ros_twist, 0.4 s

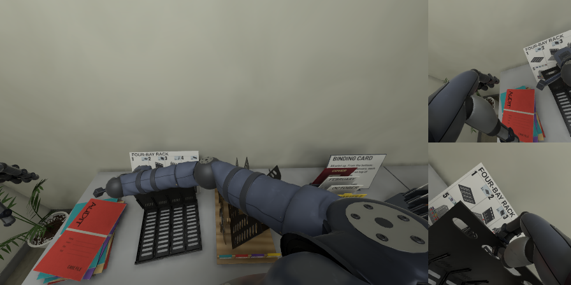R 603 85 1046, 8 -25 -97, 97 -21 13, 0, tips 15 42 123, 23 53 125, 6 53 125, -10 43 56, -22 42 51. L 470 310 1328, 0 0 -100, -100 0 0, 96, tips 15 12 123, 21 -106 124, 4 -106 125, -12 -107 122, -28 -104 102. Base. Head -26 43. Camera 126 -35 1654, 66 -32 -68, -43 -90 0

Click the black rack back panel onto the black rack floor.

right_twist: {linear: {x: 0.002, y: 0.001, z: 0.001}, angular: {x: 0.01, y: 0.00, z: 0.00}}
right_gripper: {position: 0.000}
right_thumb: {thumb_x: 0.000, thumb_y: 0.000, thumb_z: 0.000}
right_index: {index_x: 0.000, index_y: 0.000, index_z: 0.000}
right_middle: {middle_x: 0.000, middle_y: 0.000, middle_z: 0.000}
right_ring: {ring_x: 0.000, ring_y: 0.000, ring_z: 0.000}
right_little: {little_x: 0.000, little_y: 0.000, little_z: 0.000}
left_twist: {linear: {x: 0.000, y: 0.000, z: -0.001}, angular: {x: 0.00, y: 0.00, z: 0.00}}
left_gripper: {position: 0.096}
left_thumb: {thumb_x: 0.000, thumb_y: 0.000, thumb_z: 0.000}
left_index: {index_x: 0.000, index_y: 0.000, index_z: 0.000}
left_middle: {middle_x: 0.000, middle_y: 0.000, middle_z: 0.000}
left_ring: {ring_x: 0.000, ring_y: 0.000, ring_z: 0.000}
left_little: {little_x: 0.000, little_y: 0.000, little_z: 0.000}
cmd_vel: {linear: {x: 0.000, y: 0.000}, angular: {z: 0.000}}
head: {pan: 0.00, tilt: 0.00}
